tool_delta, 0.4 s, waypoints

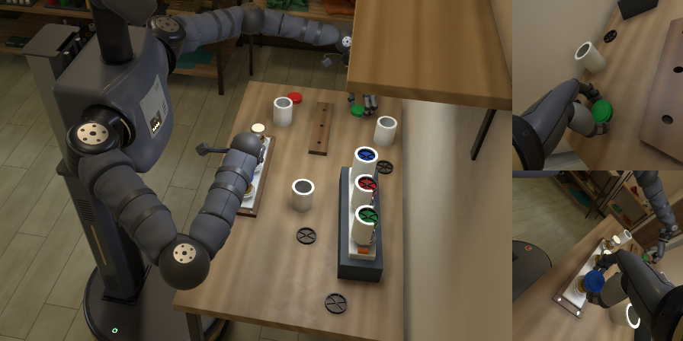R -32 973 947, 0 100 2, 4 -2 100, 45, tips 15 17 124, 24 77 126, 6 77 125, -10 43 56, -22 42 51. L 339 1059 1327, 1 100 -1, -62 2 79, 47, tips 15 -15 125, 24 -77 126, 7 -77 126, -10 -40 66, -21 -39 59. Base. Camera 1075, 0 71 70, 100 0 0

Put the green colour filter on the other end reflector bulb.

R500499501500500500485t501515497i499492499m500492498r500500500l501500500 L500500500500500500483t501485498i499508498m499507498r500500496l500500497 B500500500
